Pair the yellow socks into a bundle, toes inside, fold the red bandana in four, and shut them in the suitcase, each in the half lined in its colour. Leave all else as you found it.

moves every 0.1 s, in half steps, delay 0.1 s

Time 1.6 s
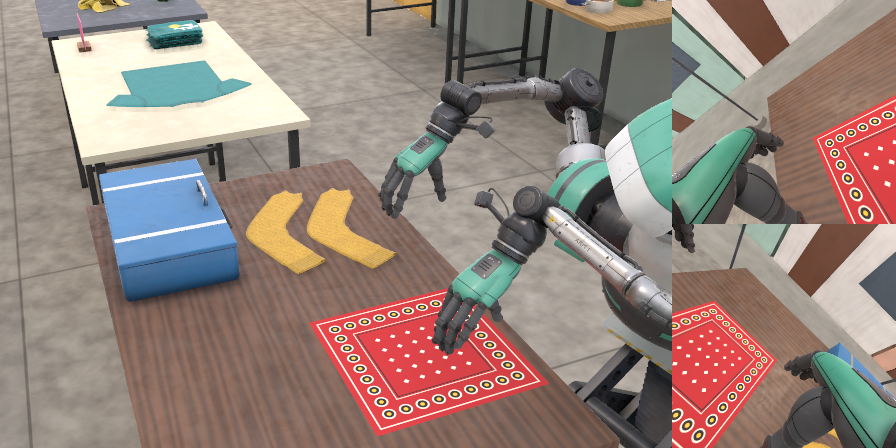C530 R534685587500600500414500449096t515488623i521606624m504606625r487607622l472604602e623653647 L546693498500600500586500550096t515512623i521394624m504394625r487393622l472396602e616659441

hold
R502494501 L502494501
R502482501e491502513 L502480501e495508503
R503464503499500502500e485494524 L503462503499500502500e493506508
R503450503e482478527 L503448503e498496511
R504442501e482464521 L503440503e501486514
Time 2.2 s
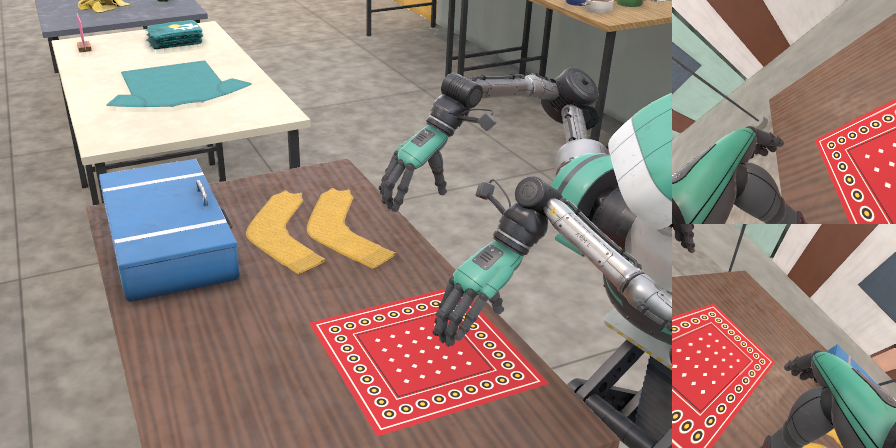C530 R534680587499600500414499449096t515488623i521606624m504606625r487607622l472604602e622653649 L546687498499600500586501550096t515512623i521394624m504394625r487393622l472396602e615660442

R503446500e481462516 L503446500e504482514
R498452499e485462514 L500454500500500500500e505480512
R497460500e490462512 L498462499e506478511
R500460500e491460511 L498460499e506476511
R500460500e491460511 L500460500e508476512
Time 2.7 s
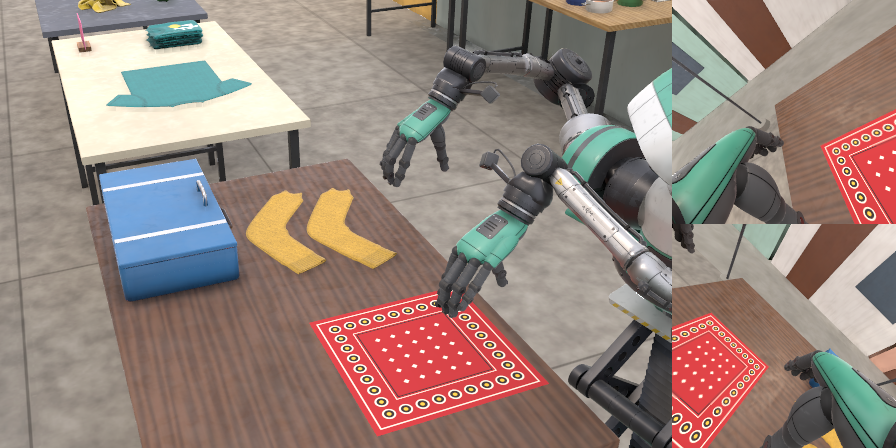C530 R535666588499600500414499449096t515488623i521606624m504606625r487607622l472604602e617642654 L546674498499600499586501550096t515512623i521394624m504394625r487393622l472396602e616654446

R500460500e491458511 L500460500e508476512
R498458499e489456509 L500458500e507474514
R498456499e489456509 L497458500e505476515
R497456497e488456508 L497458500e504482517
R497464497e491456508 L498464499501500498500e504486517
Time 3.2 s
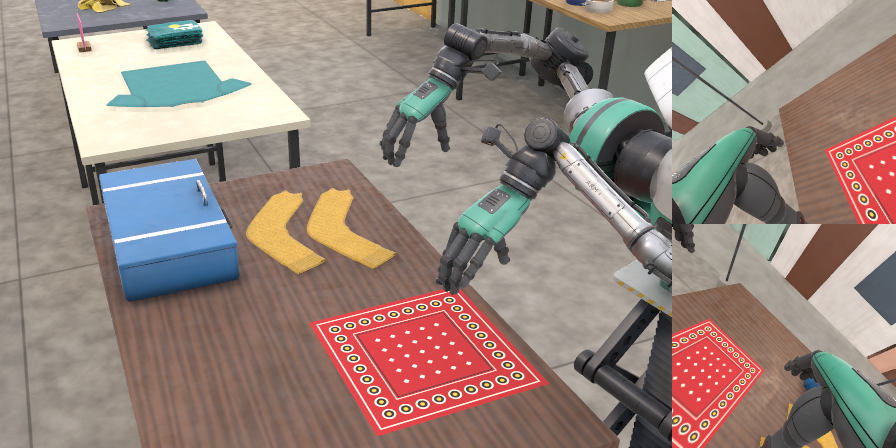C530 R535657587499600499414499449096t515488623i521606624m504606625r487607622l472604602e615634656 L546664498499600499586501550096t515512623i521394624m504394625r487393622l472396602e618649449

R498476499503500500500e493460505 L498478499e504498514
R498490499 Le499512513
R498500499 L498502499
hold
L498498499
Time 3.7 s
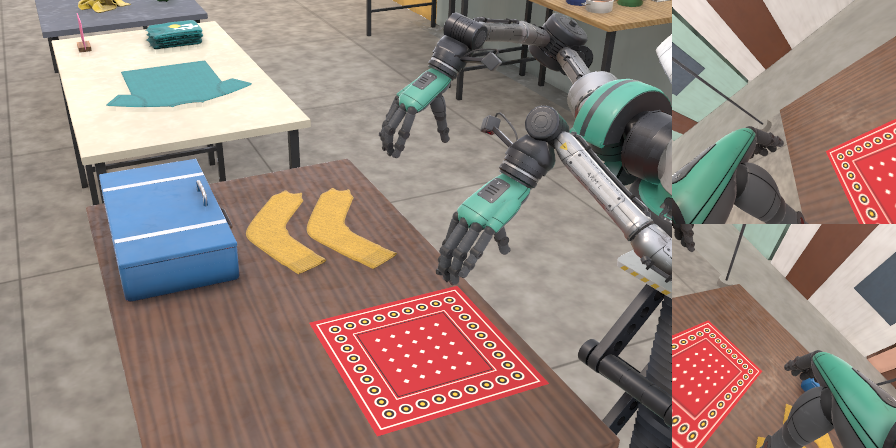C530 R534653587500600501414500449096t515488623i521606624m504606625r487607622l472604602e614626657 L546661498500600500586500550096t515512623i521394624m504394625r487393622l472396602e618649452

hold
hold
B500499500
B500496500
B499492499
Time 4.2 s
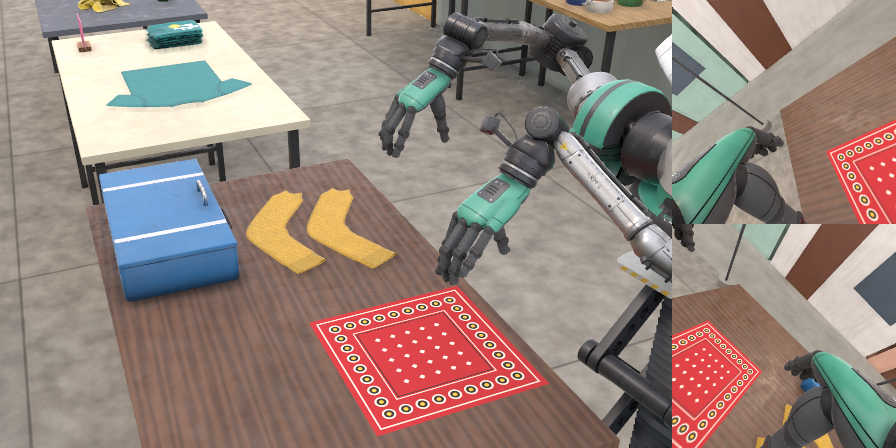C530 R534653587500600501414500449096t515488623i521606624m504606625r487607622l472604602e614627658 L546660498500600500586500550096t515512623i521394624m504394625r487393622l472396602e618649453

B499488498
B498484497
B498479497
B497475497
B497471497
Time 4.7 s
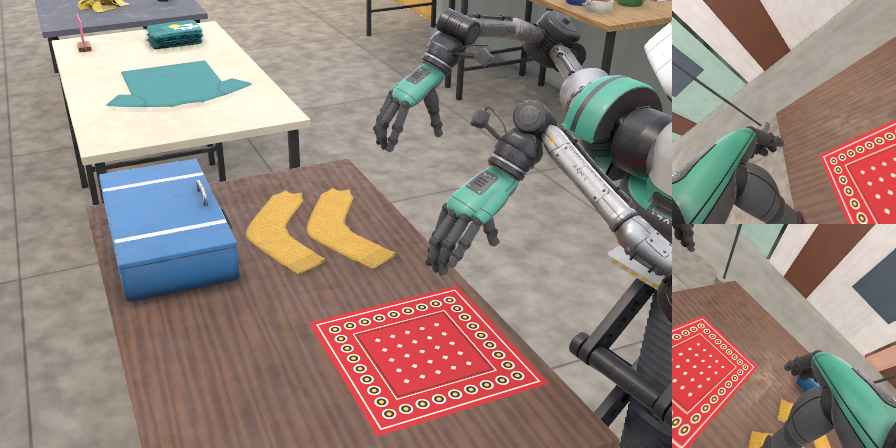C530 R531653595500600501413500450096t515488623i521606624m504606625r487607622l472604602e612627663 L542660505500600500587500550096t515512623i521394624m504394625r487393622l472396602e615649459

B497468496
B497464495
B497461495
B496457495
B495454494
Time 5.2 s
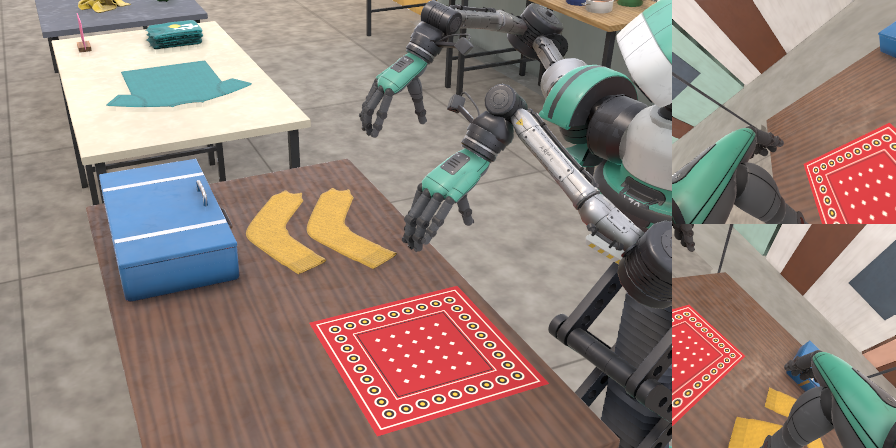C530 R525653613500600501413500451096t515488623i521606624m504606625r487607622l472604602e607627679 L534660523500600500587500548096t515512623i521394624m504394625r487393622l472396602e607649474

B495451494
B495449493
B495447493
B494445493
B494443493
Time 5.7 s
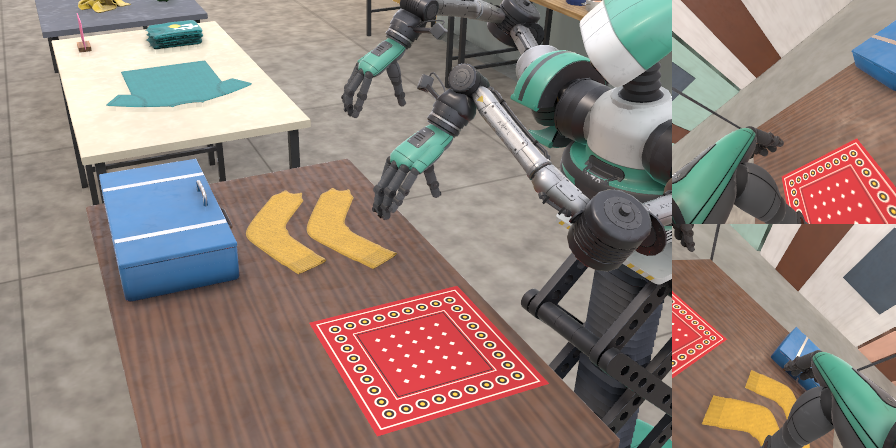C530 R516653639500600501412500453096t515488623i521606624m504606625r487607622l472604602e600627703 L524660549500600500589500546096t515512623i521394624m504394625r487393622l472396602e595649498

B494442493
B495441492
B494440492
B494439492
B494439492
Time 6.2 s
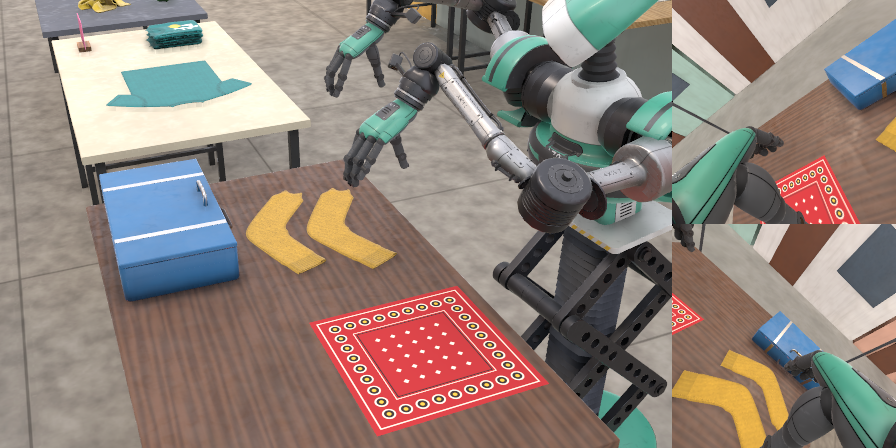C530 R506653670500600501410500456096t515488623i521606624m504606625r487607622l472604602e592627731 L512660580500600500590500544096t515512623i521394624m504394625r487393622l472396602e582649526

B494439492
B494439492
B494440493
B495441493
B494443493
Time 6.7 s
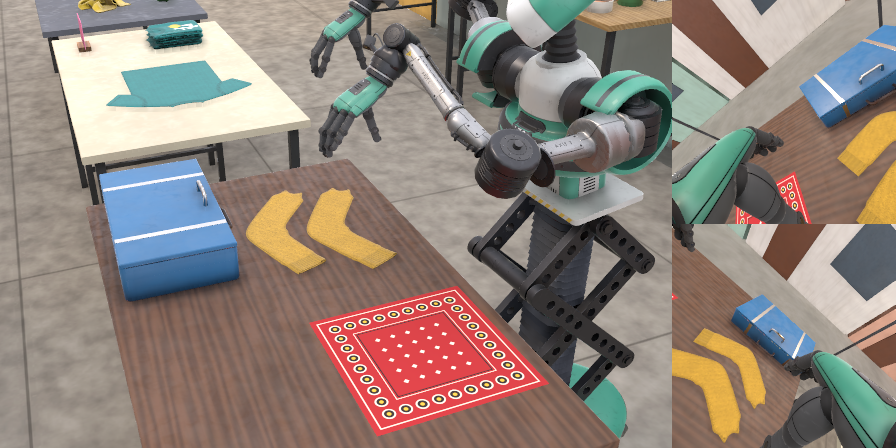C530 R497653705500600501409500458096t515488623i521606624m504606625r487607622l472604602e583627767 L499660615500600500591500541096t515512623i521394624m504394625r487393622l472396602e567649562

B494445492
B494447493
B495449493
B496451494
B496454494
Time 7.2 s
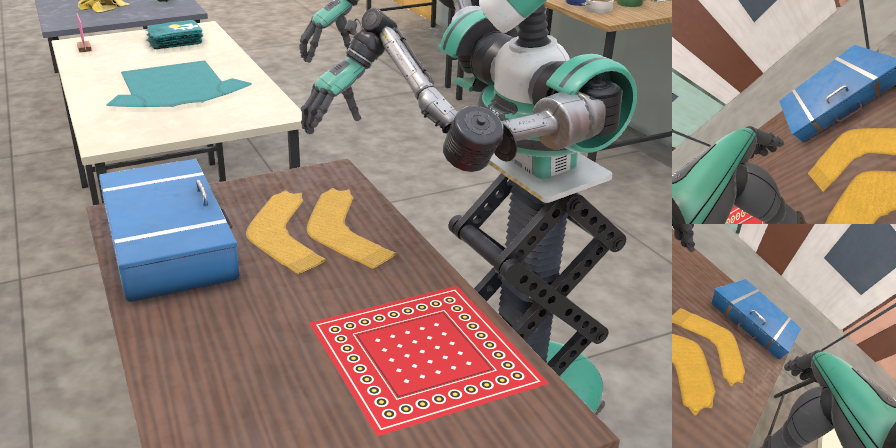C530 R490653733500600501408500460096t515488623i521606624m504606625r487607622l472604602e578627792 L491660643500600500592500539096t515512623i521394624m504394625r487393622l472396602e556649589

B496457495
B496460495
B496463495
B497467495
B497471496
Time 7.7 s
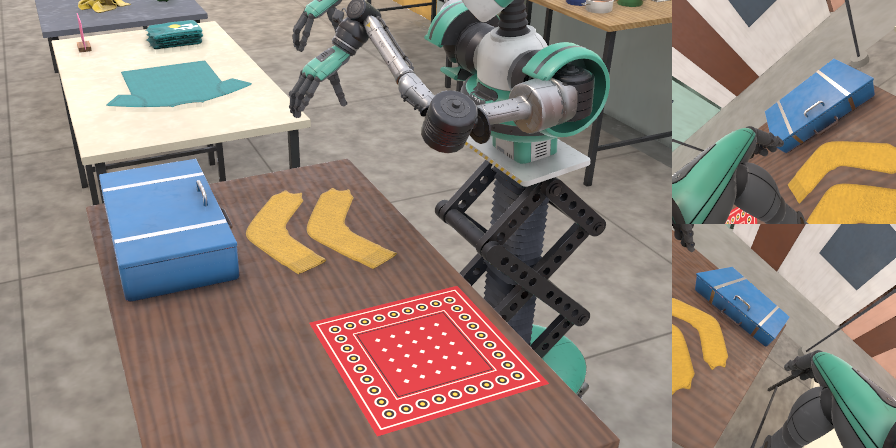C530 R485653754500600500408500462096t515488623i521606624m504606625r487607622l472604602e574627812 L484660664500600500593500538096t515512623i521394624m504394625r487393622l472396602e549649609

B498475497
B498479498
B499483498
B499487498
B499492499
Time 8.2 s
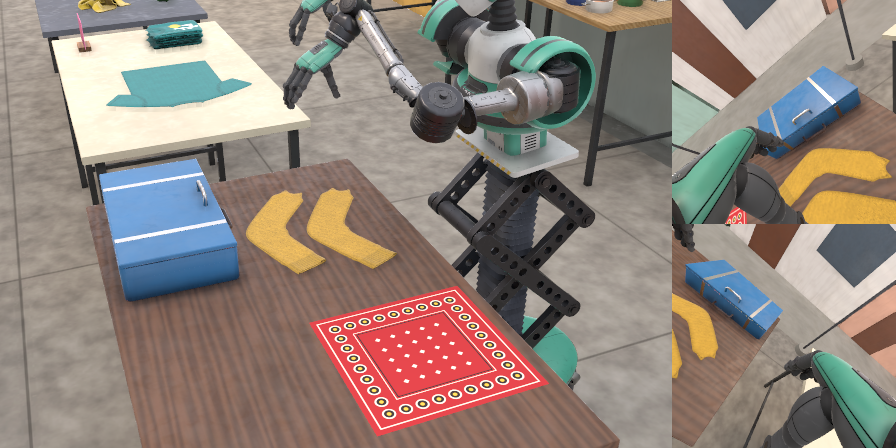C530 R483653765500600500407500463096t515488623i521606624m504606625r487607622l472604602e572627822 L481660675500600500593500537096t515512623i521394624m504394625r487393622l472396602e545649619

B499496499
hold
hold
hold
hold
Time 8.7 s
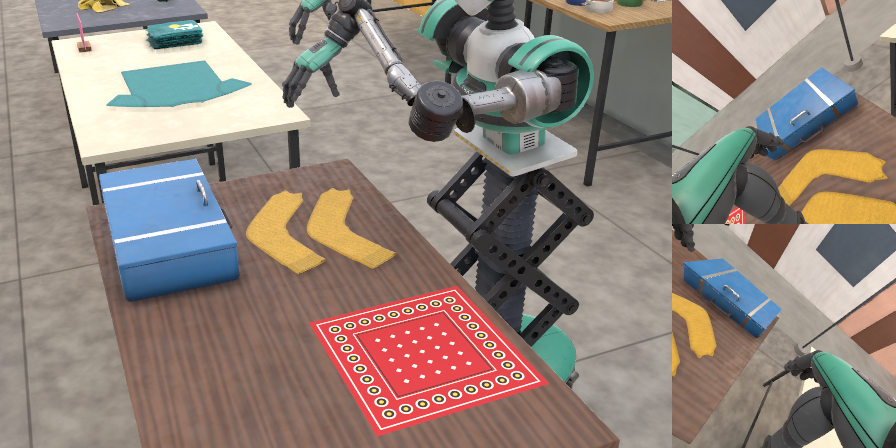C530 R483653766500600501407500463096t515488623i521606624m504606625r487607622l472604602e572627823 L481660675500600500593500537096t515512623i521394624m504394625r487393622l472396602e545649620

hold
hold
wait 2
R498502499
R491506495500496500500
R481512489500492500500
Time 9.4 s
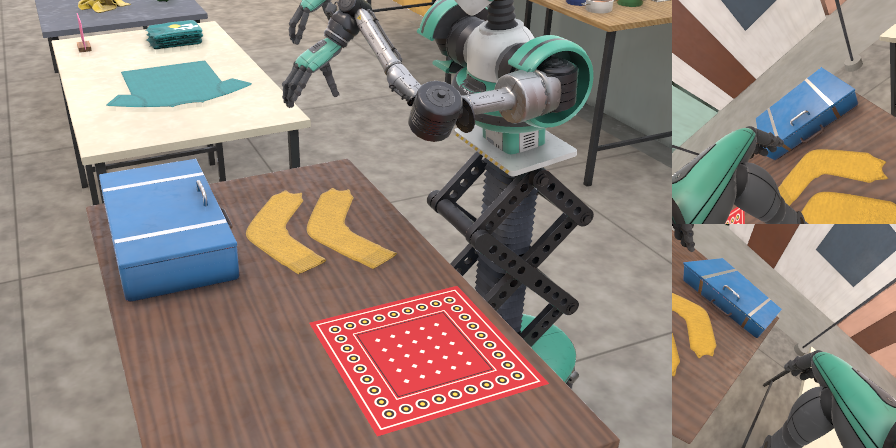C530 R483653766500600501407500463096t515488623i521606624m504606625r487607622l472604602e572627823 L481660676500600500593500537096t515512623i521394624m504394625r487393622l472396602e545649620

R470522479497486500500e458520503
R460532470497480500500e442532503
R452544461497476500500e429540499
R445554450499472502500e419544493
R443564435497470500500e413548488
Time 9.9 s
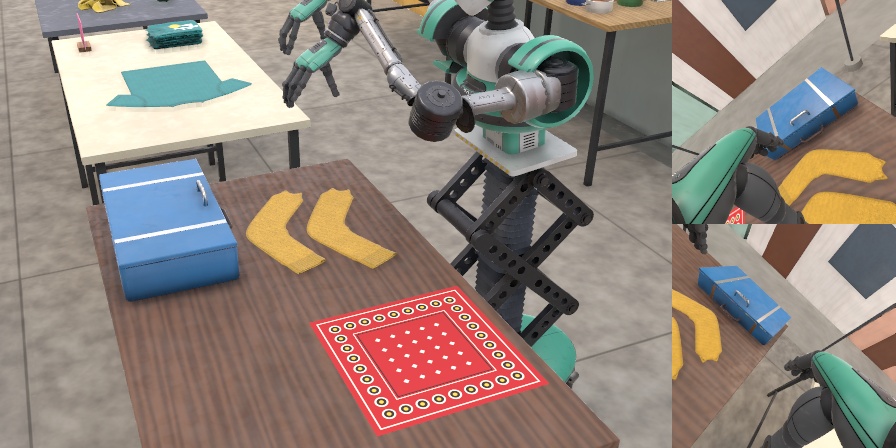C530 R473661759500600499414499449096t515488623i521606624m504606625r487607622l472604602e557634823 L481660676500600500593500537096t515512623i521394624m504394625r487393622l472396602e545649620

R443574422497466500500e405556478
R447584412497464500500
R453592401499464502500
R461596392497464503500
R473600384499464504500
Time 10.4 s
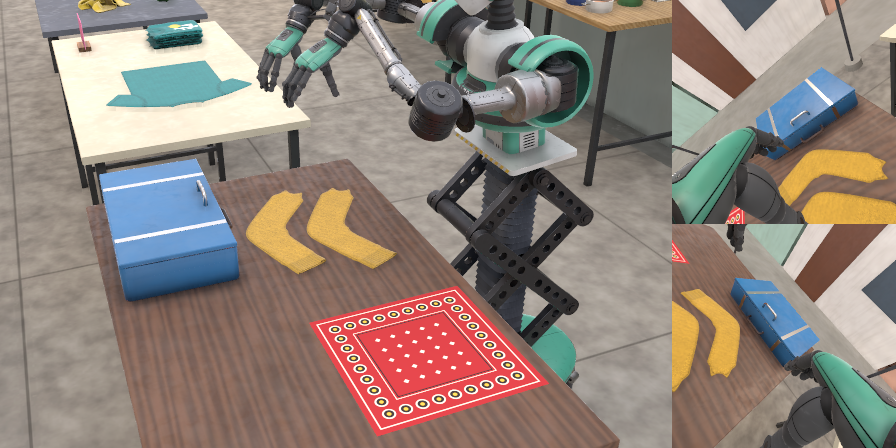C530 R461678741501600497430498428096t515488623i521606624m504606625r487607622l472604602e537647817 L481660676500600500593500537096t515512623i521394624m504394625r487393622l472396602e545649620

R484596381499464504500e427570434
R497592381500464503500e437562432
R505582388499466504500
R512572397499470504500
R516562411499476504500
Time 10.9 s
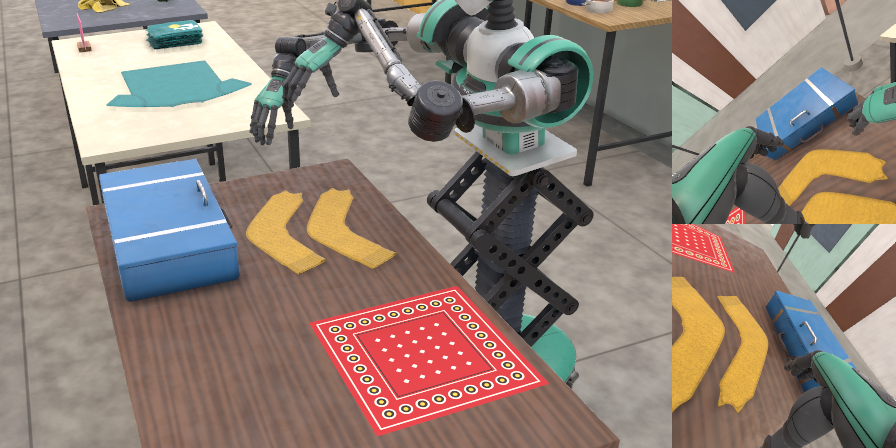C530 R458702712501600496455497411096t515488623i521606624m504606625r487607622l472604602e520664801 L481660676500600500593500537096t515512623i521394624m504394625r487393622l472396602e545649620

R516548427499480504500
R515534446499486504500
R510520467499492502500
R505508485499496502500
hold
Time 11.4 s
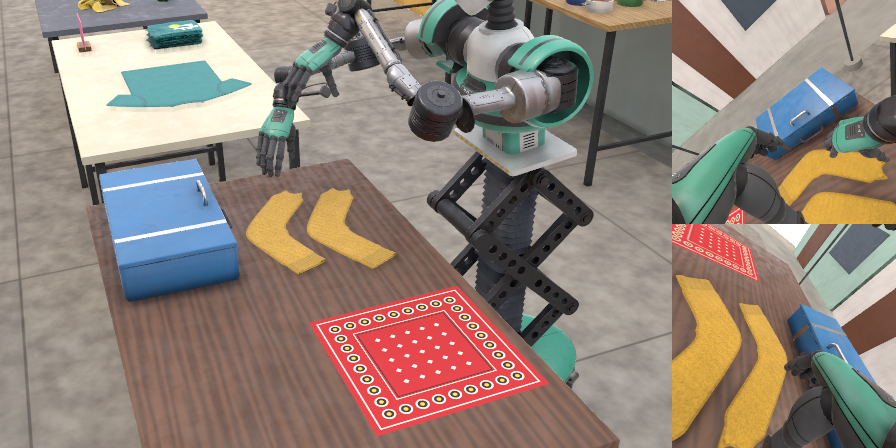C530 R462713695499600495470495405096t515488623i521606624m504606625r487607622l472604602e514672790 L481660676500600500593500537096t515512623i521394624m504394625r487393622l472396602e545649620

hold
hold
hold
R500502500t500504501i500496501m500496500r500496500l500497502 L499508492500504500500t500496501i500504501m500504500r500505500l500503502
R500504500t500510501i500490501m500490500r500490500l500493504 L499518480500512500500t500490501i500510501m500510500r500510500l500507504e516502466
R500508500t500511501i500488501m500488500r500488500l500491504 L496534459500522500500t500489501i500512501m500512500r500512500l500509505e530506444
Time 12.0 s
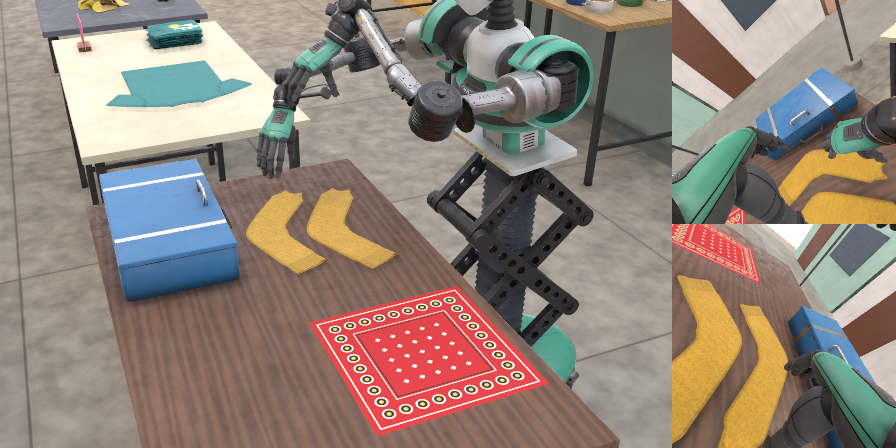C530 R462713695498600495471495405096t515489623i521605625m504606625r487606622l472604603e514672790 L481661675500600500593500536096t515511623i521395625m504394625r488394622l472396602e545649619

R501510498t500513500i500488500m500488500r500488500l501491504 L495544445502530501500t500487500i500512500m500512500r500512500l501509504e541520432
R501510498t500512500i500489500m500488500r500488500l501492503 L494554434502534501500t500488500i500511500m500512500r500512500l501510504
R503514500t500511500i500490500m500488500r500489500l500491502 L492562430502538501500t500488500i500511500m500512500r500512500l500509502
R500512500t500509500i500496500m500497500r500493500 L491562428500538503500t500487500i500512500m500512500r500512500l500511501e557556443
R500514500t500502500m500499500r500499500 L491562428500538503500t500496500i500501500m500501500r500505500l500506500
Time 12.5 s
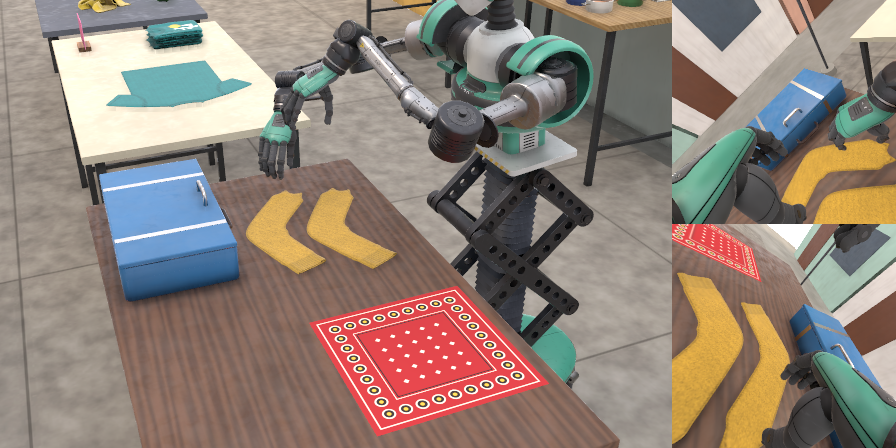C530 R462716695498600495471494405064t515507624i521586626m504586625r488587622l473590609e514673790 L479672662499600500599501511063t515492624i521415626m504414625r488414622l473411609e555655604

R500512500t500504500i500498500m500498500r500499500l500498500 L492562430500538503500t500487499i500505500m500502500r500504500l500505500
R502512501t501513499i500492500m500494500 L492562427502540501500t500499500i500504500m500504500r500503500
R500512500t500501500i500499500m500499500 L492562427502540501500t500497500i500505500m500505500l500504500
R500514500t500497500i500501500m500499500 L492562427502540501500m500505500l500502500
R501514498501500498500i500503500m500501500 L492562430500538503500t500489498i500506499m500502499r500501500
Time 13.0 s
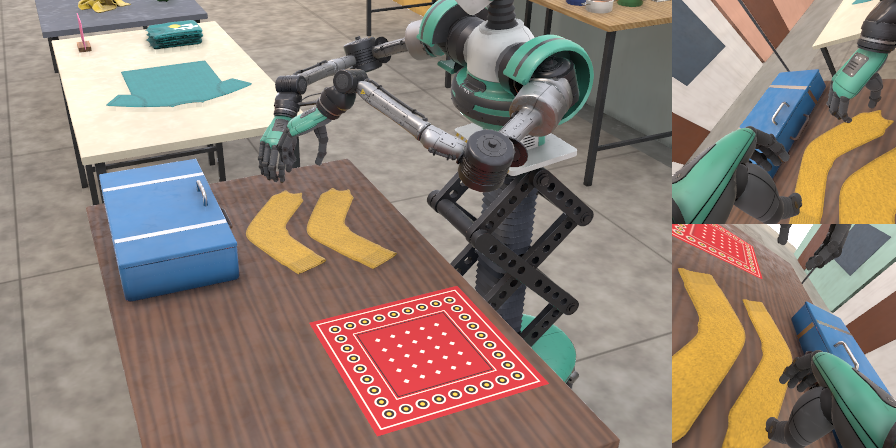C530 R462719695498600495470495405050t516517624i521581626m504582625r488583622l472585609e515674790 L477689642498600501597502474045t515483624i521423626m504422625r488422622l472421609e571667592

R500514500 L491562431500538503500t499500500i500501500m500501500
R500512500 L491564434500540503500t500502500i500499500
R500512500 L493568441502540501500
R500512500 L495576456502540501500
R500512500 L497580473500540503500
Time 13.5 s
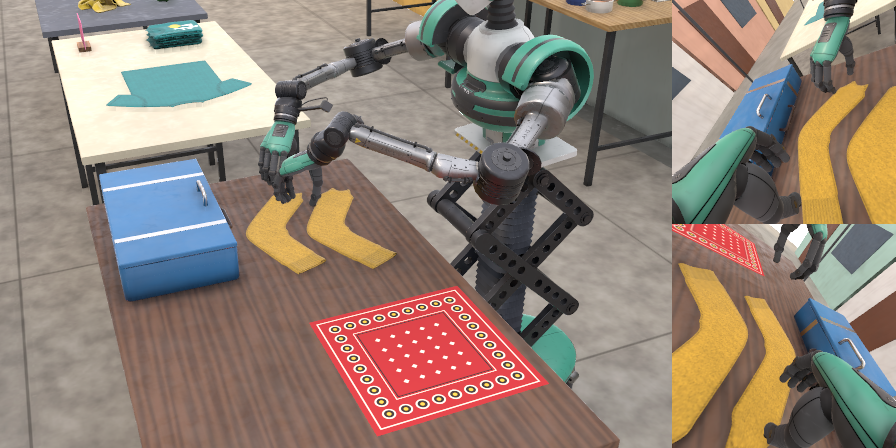C530 R462723695499600495470495405056t515512624i521582626m504583625r488583622l472585609e515675789 L475704627497600503584504447043t515482624i521424625m504423625r488423622l472421609e575671591

R499512502 L499584489500538503500
R500512500 L501580496500534503500
R500510500 L500562500500526503500
L500542500499518502500
L500518500
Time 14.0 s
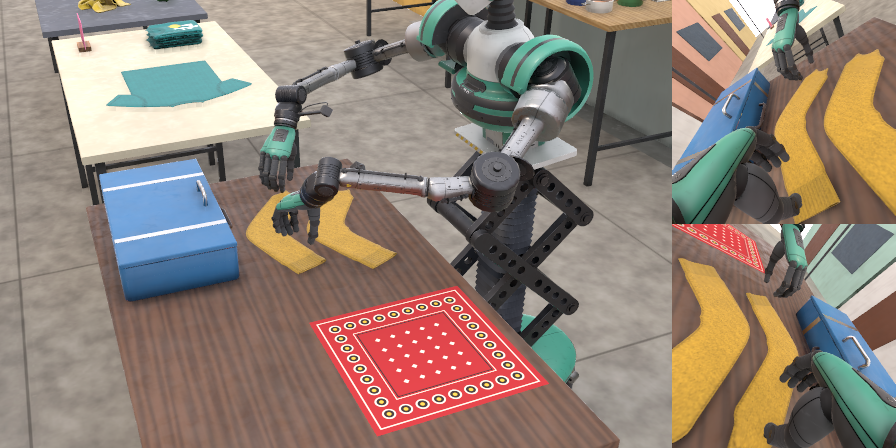C530 R462726695499600495470495405056t515512624i521582626m504583625r488583622l472585609e515676789 L474724624497600505564506423044t515482624i521424625m504423625r488423622l472421609e572678597

R502500501
hold
L500500500
hold
R500504500 L500504500
R502512501 L502510501
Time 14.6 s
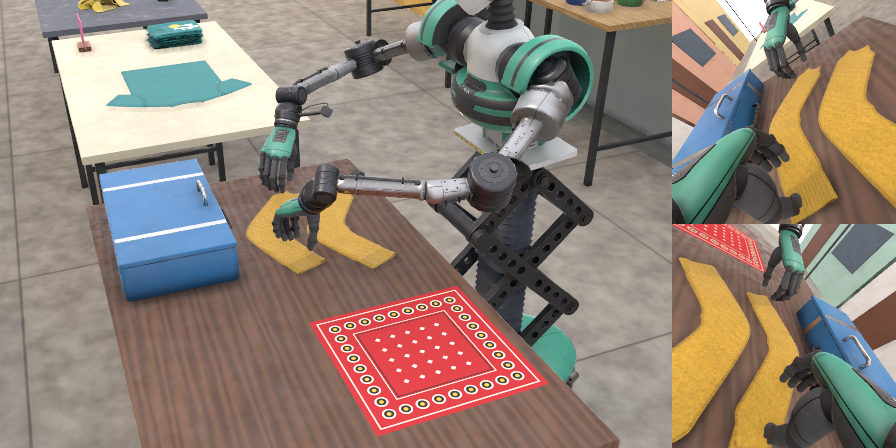C530 R462726695499600495470495405056t515512624i521582626m504583625r488583622l472585609e516676789 L475726624497600504562505422044t515482624i521424625m504423625r488423622l472421609e571679597

R503520503500502500500 L502520501
R503526505 L502528504
R503530505 L502530504500502500500
R505534507 L502530504
R505530504 L502528501
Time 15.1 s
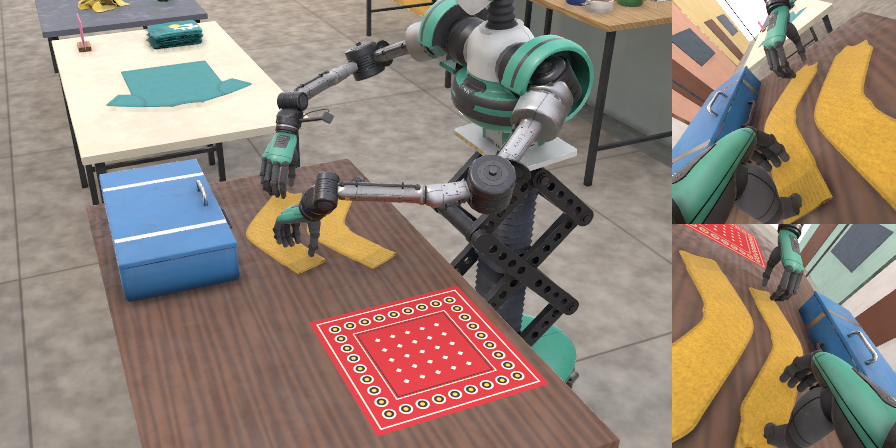C530 R463731696499600495470495405056t515512624i521582626m504583625r488583622l472585609e517677790 L475731624497600504562505421044t515482624i521424625m504423625r488423622l472421609e571681599

R505524504499500502500 L502526501
R503520503 L502520501
R502514501 L500512503
R500510500 L500510500
R501510498 L500510500
